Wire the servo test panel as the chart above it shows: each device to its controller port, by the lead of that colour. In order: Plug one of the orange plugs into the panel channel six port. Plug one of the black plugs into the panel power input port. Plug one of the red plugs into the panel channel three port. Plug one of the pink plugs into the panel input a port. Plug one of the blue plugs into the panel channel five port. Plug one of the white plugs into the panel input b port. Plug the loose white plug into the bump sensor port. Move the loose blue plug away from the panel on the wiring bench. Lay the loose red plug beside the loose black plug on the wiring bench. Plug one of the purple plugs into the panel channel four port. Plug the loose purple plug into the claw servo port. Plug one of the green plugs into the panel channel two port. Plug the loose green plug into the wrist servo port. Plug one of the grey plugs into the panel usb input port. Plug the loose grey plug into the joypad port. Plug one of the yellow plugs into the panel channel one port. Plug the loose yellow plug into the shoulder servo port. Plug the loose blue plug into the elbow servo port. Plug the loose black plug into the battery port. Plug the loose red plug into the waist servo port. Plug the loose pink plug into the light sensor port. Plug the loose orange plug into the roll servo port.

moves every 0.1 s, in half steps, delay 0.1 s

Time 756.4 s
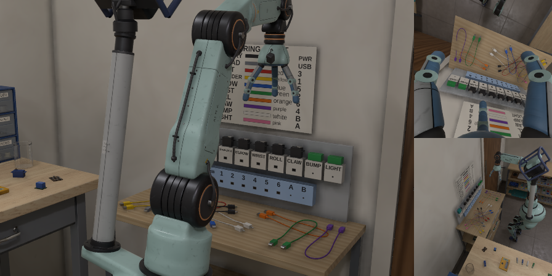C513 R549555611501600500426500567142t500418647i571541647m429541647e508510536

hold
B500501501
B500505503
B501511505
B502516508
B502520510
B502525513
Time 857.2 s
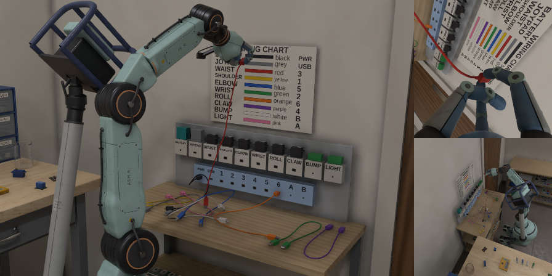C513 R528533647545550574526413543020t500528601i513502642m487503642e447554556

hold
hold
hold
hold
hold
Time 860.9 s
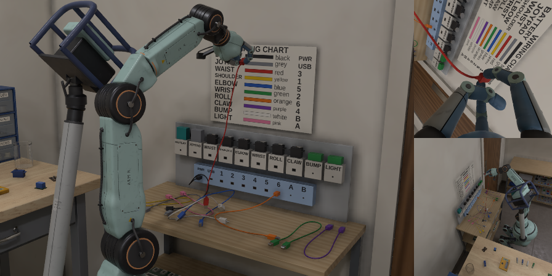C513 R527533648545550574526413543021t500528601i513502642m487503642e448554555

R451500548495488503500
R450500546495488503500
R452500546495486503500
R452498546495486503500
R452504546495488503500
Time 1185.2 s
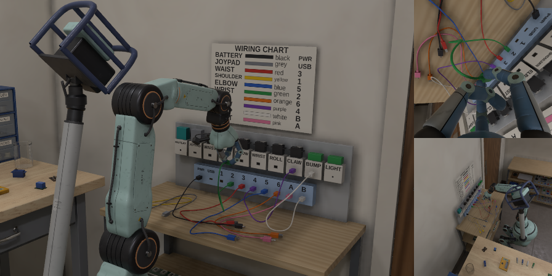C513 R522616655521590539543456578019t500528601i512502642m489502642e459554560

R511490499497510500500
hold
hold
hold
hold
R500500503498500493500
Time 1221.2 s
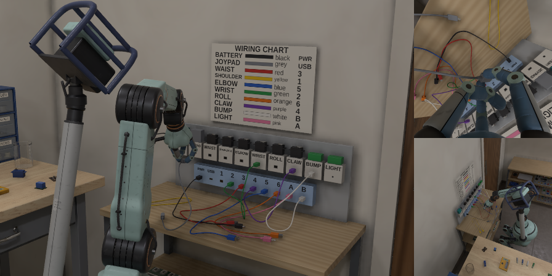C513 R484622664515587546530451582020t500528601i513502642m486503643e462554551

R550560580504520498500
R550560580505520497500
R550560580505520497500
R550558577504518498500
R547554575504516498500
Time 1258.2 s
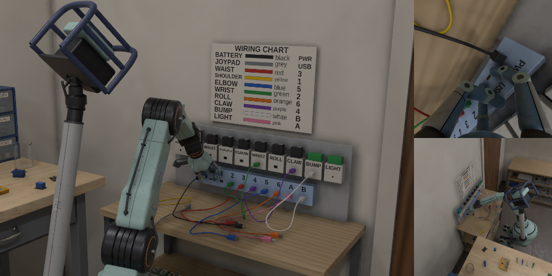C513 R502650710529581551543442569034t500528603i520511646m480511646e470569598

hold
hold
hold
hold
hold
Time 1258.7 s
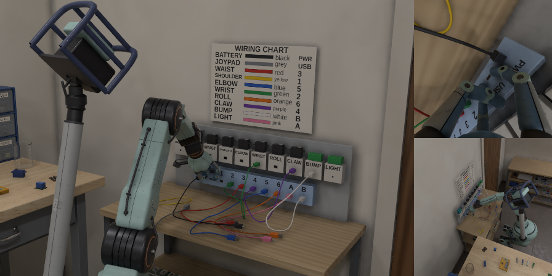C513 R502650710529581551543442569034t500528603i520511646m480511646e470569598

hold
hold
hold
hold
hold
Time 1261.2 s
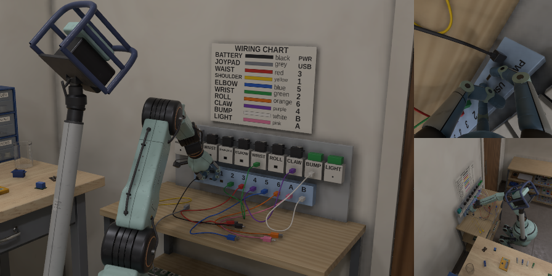C513 R502650710529581551543442569034t500528603i520511646m480511646e470569598

hold
hold
hold
hold
hold
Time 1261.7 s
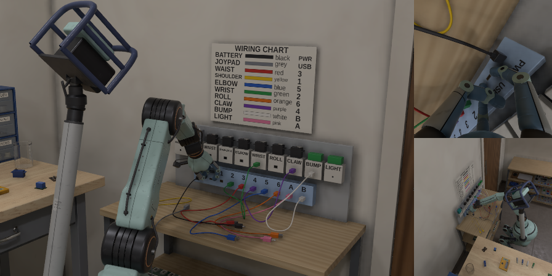C513 R502650710529581551543442569034t500528603i520511646m480511646e470569598

hold
hold
hold
hold
hold
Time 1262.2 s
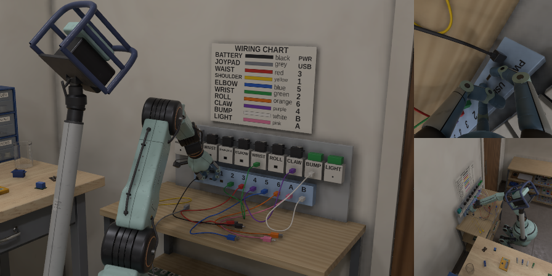C513 R502650710529581551543442569034t500528603i520511646m480511646e470569598

hold
hold
hold
hold
hold
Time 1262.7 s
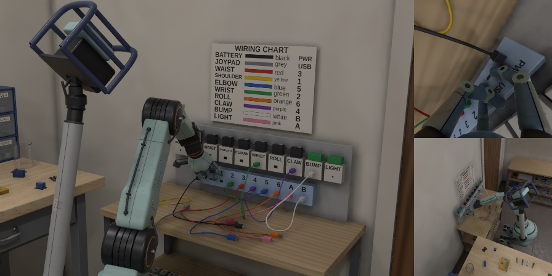C513 R502650710529581551543442569034t500528603i520511646m480511646e470569598

hold
hold
hold
hold
hold
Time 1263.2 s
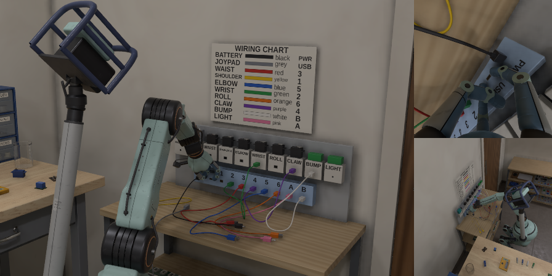C513 R502650710529581551543442569034t500528603i520511646m480511646e470569598

Ri503502501m497502501
hold
hold
Ri502502500m496503501
Ri503503500m495504501
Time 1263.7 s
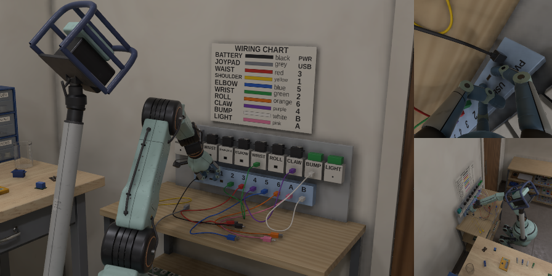C513 R502650710529581551543442569037t500528603i522512647m478512646e470569598

Rm495505501
Ri503504500m495506501
Rm496506501
Rm498506501
Ri500502501m499506501
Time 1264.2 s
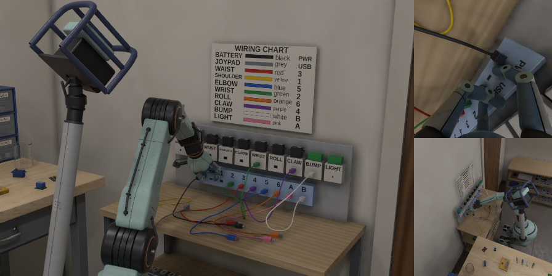C513 R502650710529581551543442569040t500528603i524514646m475513646e470569598

hold
hold
R498498496
R492498488
R484496476i499498500m502497500
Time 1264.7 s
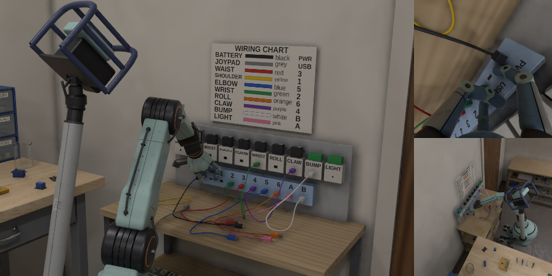C513 R501649709529581551543441568042t500528603i524516647m475518647e469568597

R478496465
R481496467
R489500482m501498500
hold
hold
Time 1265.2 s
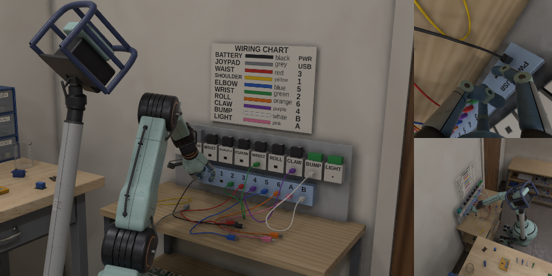C513 R498649703529581551543441568038t500528603i523513647m477513647e468565592

R492500485
R483500467497498500500
R474498451496494502500
R470500443496492502500
R470502437493492502500
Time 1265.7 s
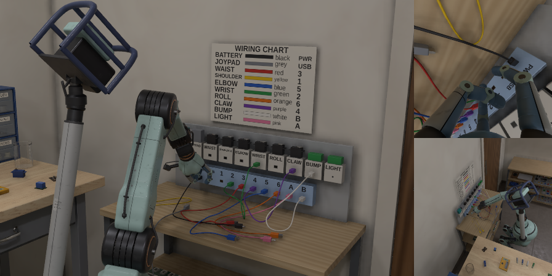C513 R493649693527582550541443571038t500528603i523513647m477513647e466561583

R468504436493494502500
R469504439493494502500
R469506441493494502500
R474512451496496502500
R479518460
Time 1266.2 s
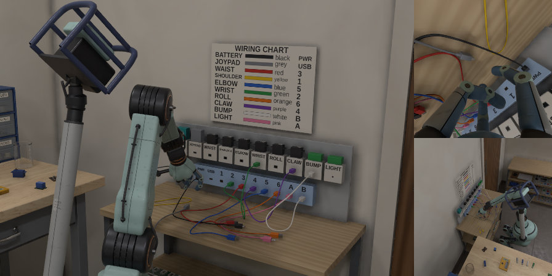C513 R485651676523585548537447576038t500528603i523513647m477513647e465557571

R485516474497498500500
R490512487
hold
R498502499
hold
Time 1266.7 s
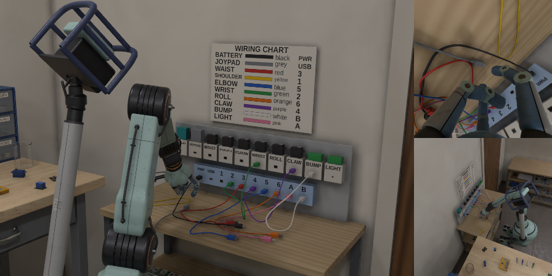C513 R482654672523585547537448577038t500528603i523513647m477513647e464556569

hold
hold
Ri495497500m505498500
hold
hold
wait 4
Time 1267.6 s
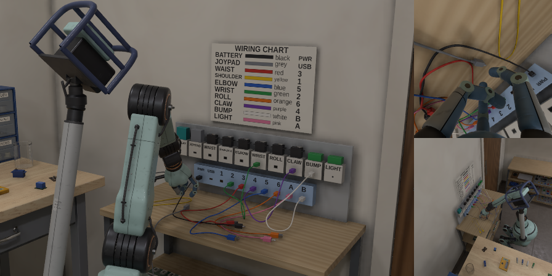C513 R482654673523585547537448577031t500528603i518510647m482511647e464556569

hold
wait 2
R500510500499498502500
R499524502497498503500
R497532503495496503500
R496538502495494503500
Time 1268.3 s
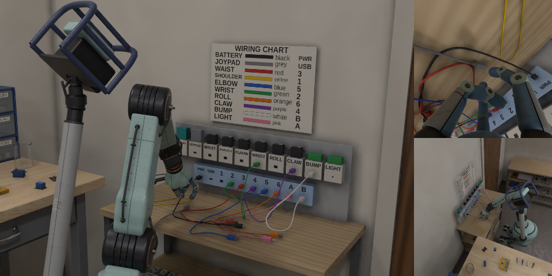C513 R482658673521587545536450579031t500528603i518510647m482511647e465557572

R497532500
R498526496497498500500
R498520496
R498514499
R500508500
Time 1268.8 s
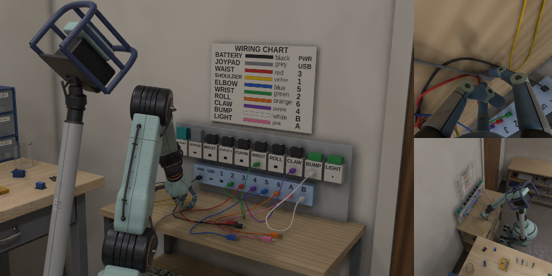C513 R481665672519588544535452581031t500528603i518510647m482511647e465558576

hold
hold
hold
Ri488493497m512493497
Ri483490491m517490491
Ri483490491m517490491
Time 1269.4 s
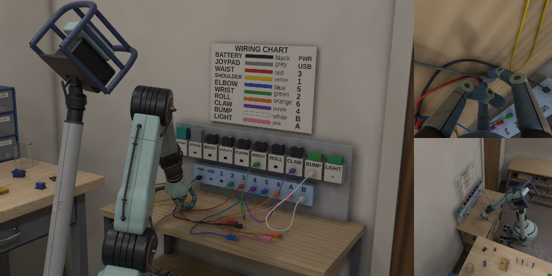C513 R481665672519588544535452581021t500528603i512506645m488506646e465558576

Ri483492490m517491490
Ri481496489m518494489
Ri480499489m519497489
Rt500500499
Rt500500498
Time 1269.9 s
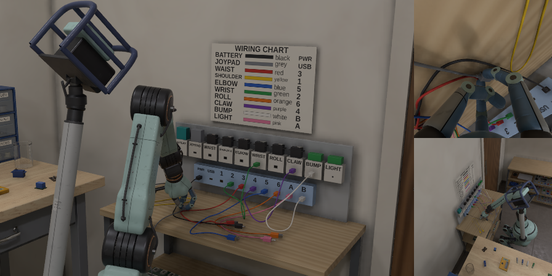C513 R481665672519588544535452581018t500528602i511501643m488502644e465558576

hold
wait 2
R500492500
R500482500
R498468499
R498454499
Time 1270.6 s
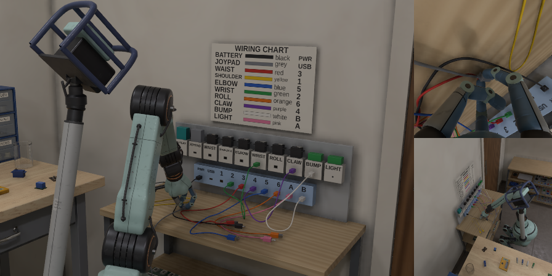C513 R481662672519588544535452581018t500528601i511501643m488502644e465557573

R494438492502494501500
R489422485503488500500
R485410474503484500500
R479404469503480500500
R478398468503476500500
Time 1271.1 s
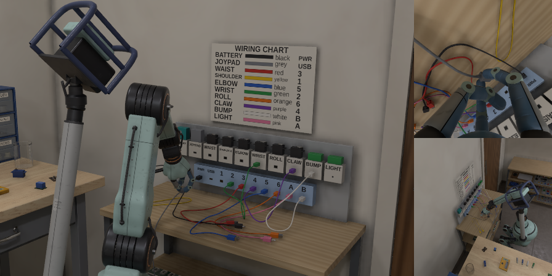C513 R479642668515587547527450582018t500528601i511501643m488502644e463554556

R476396466501476498500
R478400468501478498500
R479398469503478500500
R481398473504476501500
R483398477504478501500
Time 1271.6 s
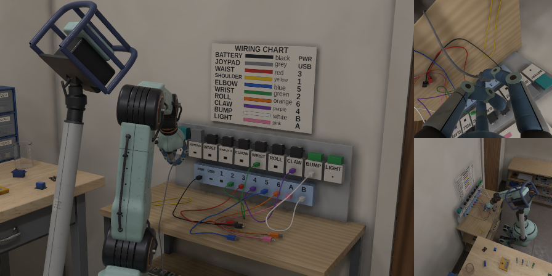C513 R472614659505585552508447585018t500528601i511501643m488502644e462554539

R489400482504480501500
R492404488504480501500
R495404490506480500500
R494406492507482501500
R494406492507482501500
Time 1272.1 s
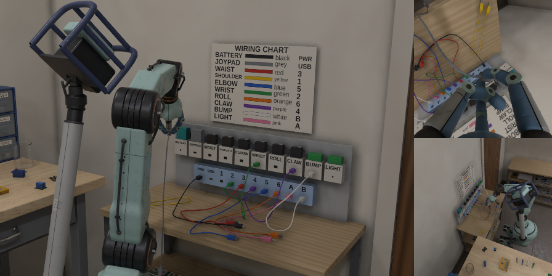C513 R469587655495582557492443582018t500528601i511501643m488502644e460555536

R494408492507482501500
R495412493506484502500
R497416495506486502500
R498428499509488502500
R499438502509490502500
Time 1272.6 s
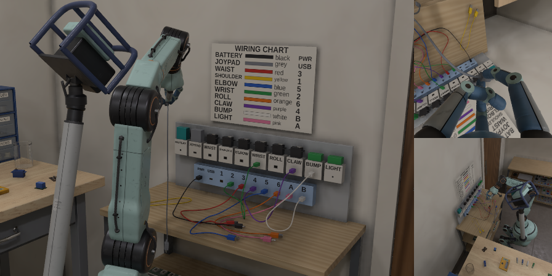C513 R468562653485578560481438576018t500528601i511501643m488502644e459554541

R499442504509494502500
R500444506509494502500
R500446503509494502500
R500446503507494504500
R502448504506494502500
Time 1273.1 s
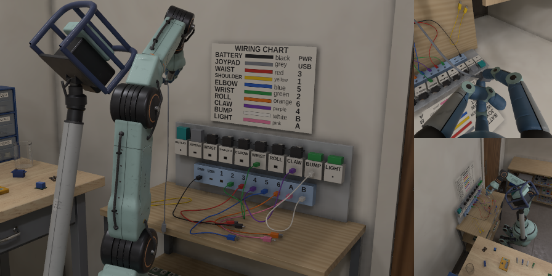C513 R467546653479573565478432569018t500528601i511501643m488502644e459554549

R500452506507496501500
R500464503506496502500
R500476500
hold
R499498502
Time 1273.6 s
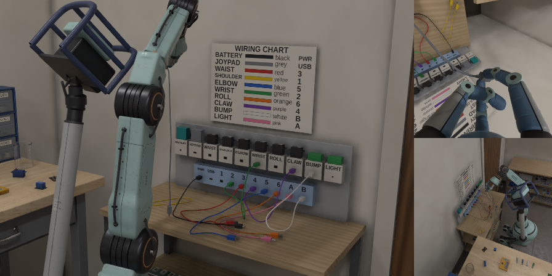C513 R468536654476570567476429566018t500528601i511501643m488502644e460554556

R500500500502500501500
hold
hold
hold
hold
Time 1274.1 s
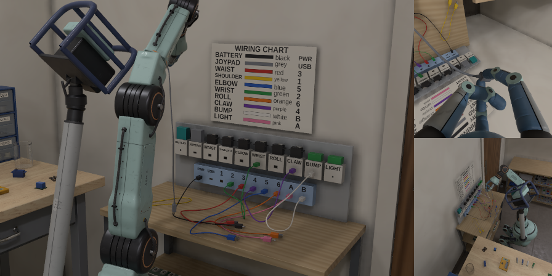C513 R468536654475569568477428565018t500528601i511501643m488502644e460554555

hold
hold
hold
hold
hold
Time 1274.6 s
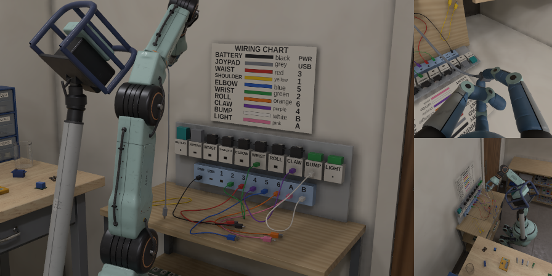C513 R468536654475569568477428565018t500528601i511501643m488502644e460554555

hold
hold
hold
hold
hold
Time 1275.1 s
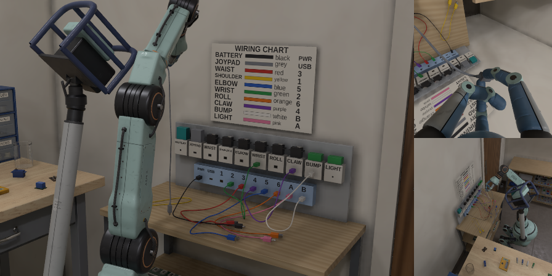C513 R468536654475569568477428565018t500528601i511501643m488502644e460554555

hold
hold
hold
hold
hold
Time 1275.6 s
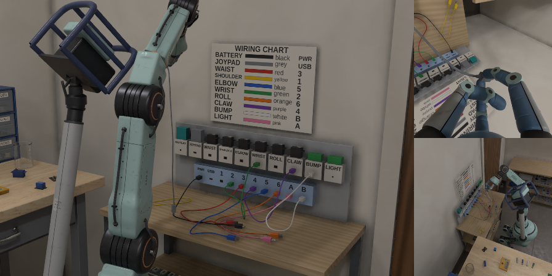C513 R468536654475569568477428565018t500528601i511501643m488502644e460554555

hold
hold
hold
hold
hold
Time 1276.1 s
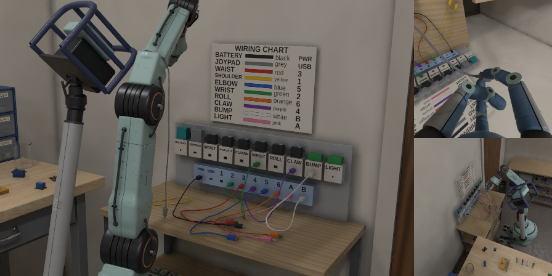C513 R468536654475569568477428565018t500528601i511501643m488502644e460554555

hold
hold
hold
hold
hold
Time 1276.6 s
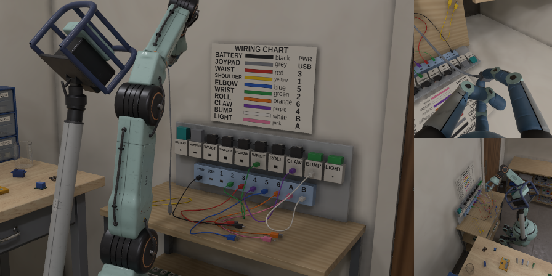C513 R468536654475569568477428565018t500528601i511501643m488502644e460554555

hold
hold
hold
hold
hold
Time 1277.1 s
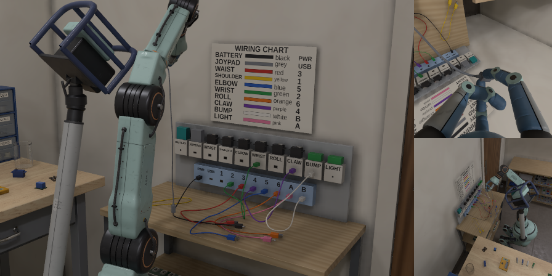C513 R468536654475569568477428565018t500528601i511501643m488502644e460554555

hold
hold
hold
hold
hold
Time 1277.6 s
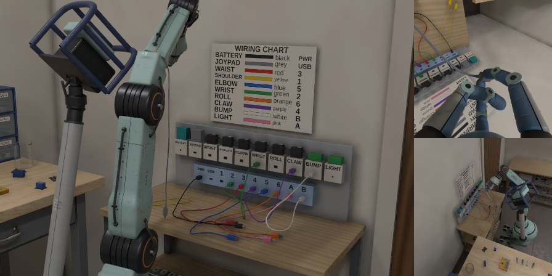C513 R468536654475569568477428565018t500528601i511501643m488502644e460554555

hold
hold
hold
hold
hold
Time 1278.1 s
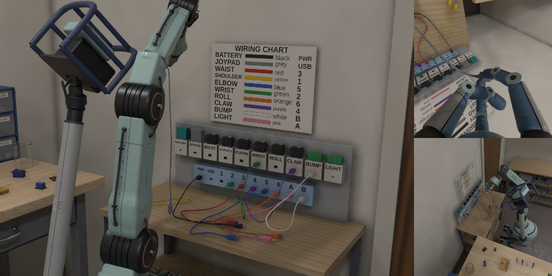C513 R468536654475569568477428565018t500528601i511501643m488502644e460554555

hold
hold
hold
hold
hold
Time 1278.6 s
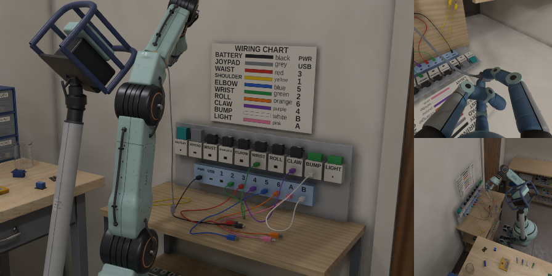C513 R468536654475569568477428565018t500528601i511501643m488502644e460554555

hold
hold
hold
hold
hold
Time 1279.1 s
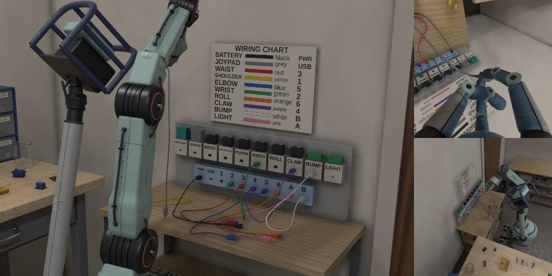C513 R468536654475569568477428565018t500528601i511501643m488502644e460554555

hold
hold
hold
hold
hold
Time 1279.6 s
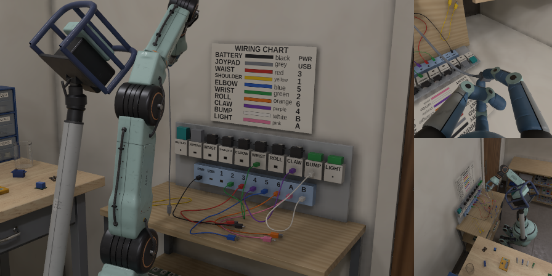C513 R468536654475569568477428565018t500528601i511501643m488502644e460554555

hold
hold
hold
hold
hold
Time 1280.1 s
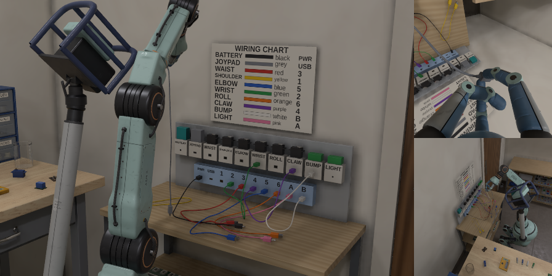C513 R468536654475569568477428565018t500528601i511501643m488502644e460554555

hold
hold
hold
hold
R513500525507496501500
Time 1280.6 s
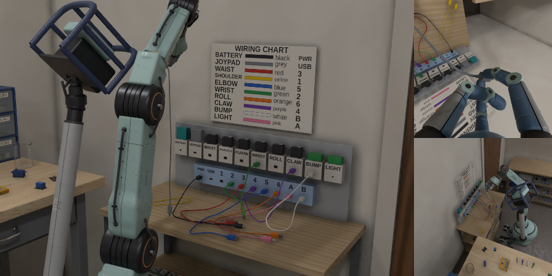C513 R468536654475569568477428565018t500528601i511501643m488502644e460554555

R528502550515492505500
R535504564516492506500
R534504561516492506500
R530502557518492507500
R530502557518492507500
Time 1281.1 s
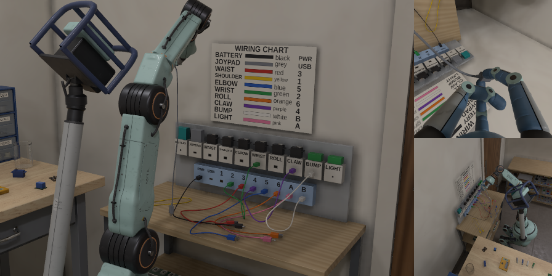C513 R474536668467559573476420554018t500528601i511501643m488502644e463555566

R525500551513492506500
R522496542512494505500
R522492548513494506500
R528490556516492509500
R532492564516492509500
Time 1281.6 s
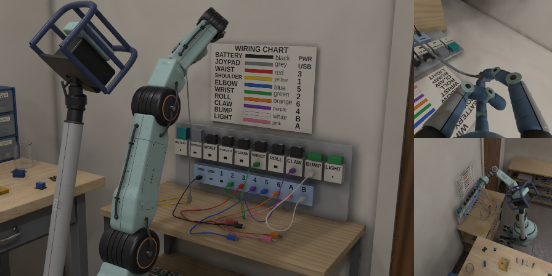C513 R481535682459548578478412542018t500528601i511501643m488502644e472560579

R528492559516492509500
R518498537
R506510511
R497520500498500499500
R498530499497500497500
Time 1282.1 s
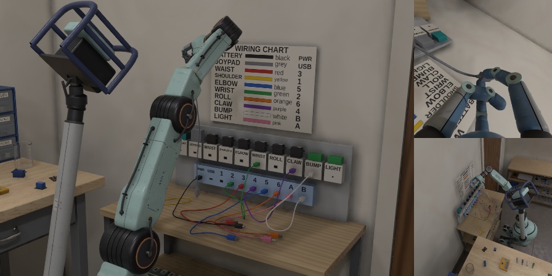C513 R485535692453539579480408534018t500528601i511501643m488502644e477565586

R502536501495498496500
R500538500493498496500
R499538502493500496500
R498538499494500498500
R495542493493500496500
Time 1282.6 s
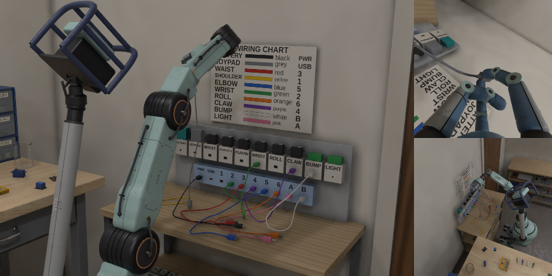C513 R485545693453544577477410538018t500528601i511501643m488502644e474562582

R490544487490500494500
R483548474487500491500
R476552463484500491500
R473554458482500490500
R473554458481500489500
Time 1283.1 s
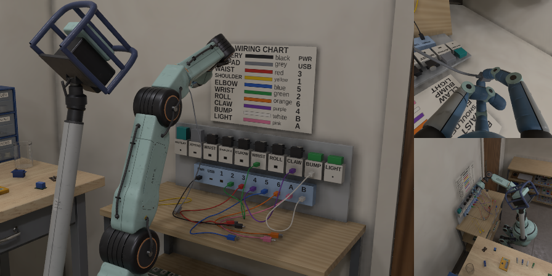C513 R482557687456554572472416546018t500528601i511501643m488502644e468558574

R473556458479500487500
R471558460481500489500
R469564463482502490500
R465574464482502490500
R461578469484504491500
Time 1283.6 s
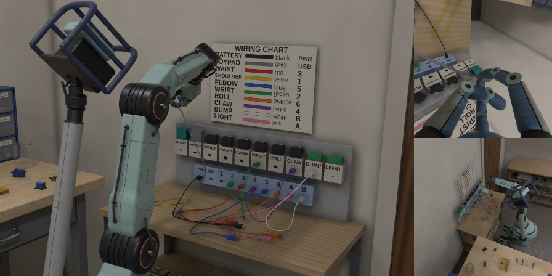C513 R473576674464570561464429560018t500528601i511501643m488502644e460554559

R458586472485506493500
R455590472487508494500
R457590473487508494500
R459588480487510494500
R461586490490514494500
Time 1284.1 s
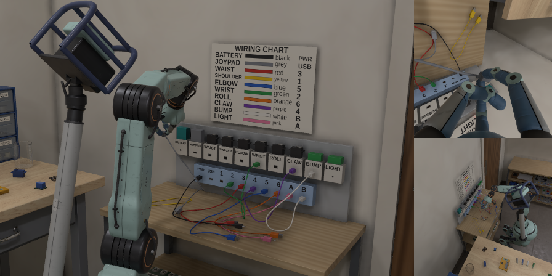C513 R462601667473580554464440571018t500528601i511501643m488502644e461554548

R466582505491520495500
R470580519491524495500
R474578530494526495500
R474576533494528495500
R474576536495532493500
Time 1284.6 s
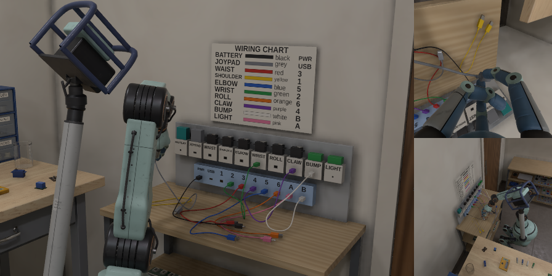C513 R454624671488585552477447582018t500528601i511501643m488502644e465554555

R477572539495530493500
R483568544497530492500
R494560550498528487500
R503552558500526482500
R509548563500526479500
